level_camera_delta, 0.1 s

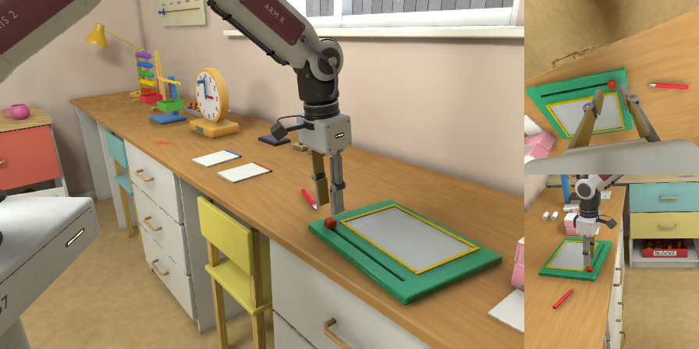R 120 347 718, 10 99 3, -44 1 90, 38. Camera 427, -2 37 93, 100 5 0

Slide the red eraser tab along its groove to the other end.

R501522501499500500500
